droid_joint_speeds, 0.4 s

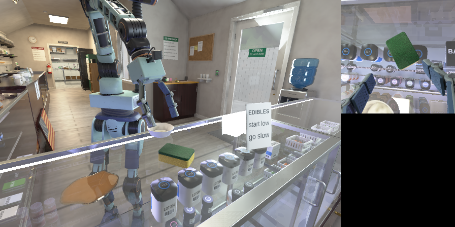R joints -14 33 34 96 -11 34 -14, 466 432 1083, 14 39 -91, 89 -46 -6, 96. Torso joints 440. Camera 945 547 1235, -94 -18 -27, -20 98 2

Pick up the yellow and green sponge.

[0.17, 0.46, 0.20, -0.25, -0.12, -0.12, -0.66, 0.30, 0.000]
